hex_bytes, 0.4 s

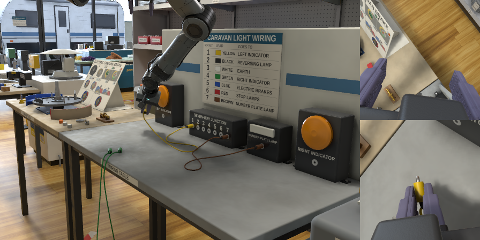R -151 330 1676, -20 74 64, 97 26 0, 13. L -197 -109 2043, 0 86 51, 98 10 -15, 94. Base. Camera 1229, 0 22 98, 100 -1 0

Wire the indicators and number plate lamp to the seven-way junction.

91C88B87B6AB8E5B63FEB800800800800800800000800800800
